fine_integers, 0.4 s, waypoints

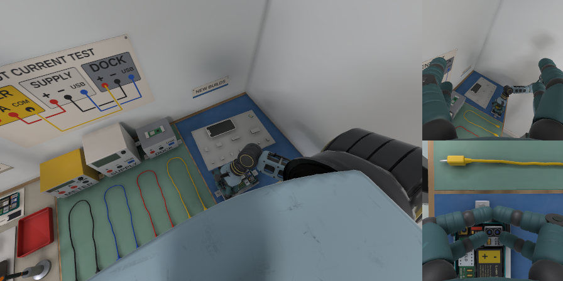R 244 -145 39, 0 48 -88, 100 1 0, 0, tips 19 -6 108, 19 7 109, -19 15 110, -19 -14 110. L 427 312 651, 25 -96 -7, -88 -26 40, 112, tips 19 66 131, 19 -66 131, -19 -66 131, -19 66 131. Base. Head -28 60. Camera 111 -31 720, 44 -24 -87, -48 -88 0
24394,-14462,3874,-19363,-19486,-4949,0,1857,-619,10835,1857,704,10867,-1857,1533,11005,-1857,-1365,11036,42674,31239,65136,15793,-7644,10643,11170,1856,6612,13103,1857,-6616,13100,-1857,-6616,13100,-1857,6615,13100,0,0,0,-4966,10489

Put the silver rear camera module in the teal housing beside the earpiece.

24432,-14495,3608,-19464,-19414,-4983,0,1857,-601,10900,1857,576,10712,-1857,1032,10802,-1857,-867,10763,42702,31145,65154,15795,-7646,10641,11170,1856,6611,13103,1857,-6616,13100,-1857,-6616,13100,-1857,6615,13100,7,0,0,-4965,10487
